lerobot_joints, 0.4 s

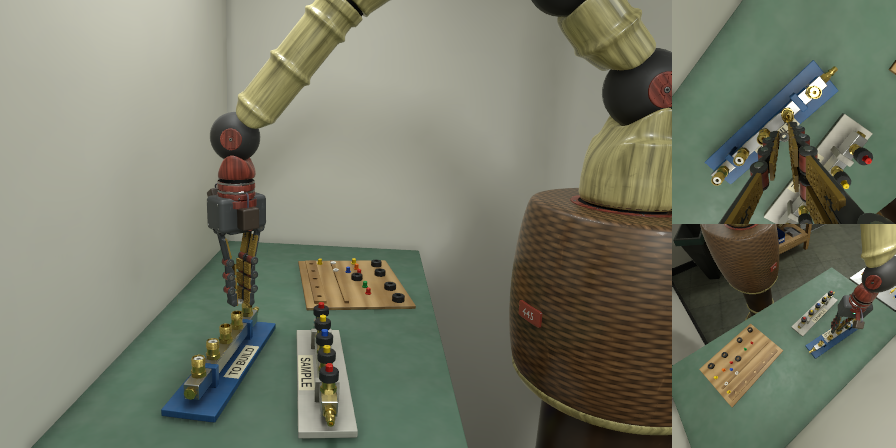R joints 16 42 28 71 -1 39 -131, 674 -187 964, -1 0 -100, -91 -42 1, 13. Torso joints 410. Base. Camera 771 769 1333, -27 -93 -24, -96 27 3
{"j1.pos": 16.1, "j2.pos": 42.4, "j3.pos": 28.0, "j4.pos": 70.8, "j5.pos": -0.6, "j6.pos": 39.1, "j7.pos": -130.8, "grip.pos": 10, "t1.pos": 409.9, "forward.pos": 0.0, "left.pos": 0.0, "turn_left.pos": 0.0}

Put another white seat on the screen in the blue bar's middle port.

{"j1.pos": 13.1, "j2.pos": 45.8, "j3.pos": 27.2, "j4.pos": 67.5, "j5.pos": -0.1, "j6.pos": 39.3, "j7.pos": -133.4, "grip.pos": 8, "t1.pos": 409.9, "forward.pos": 0.0, "left.pos": -0.2, "turn_left.pos": 0.0}
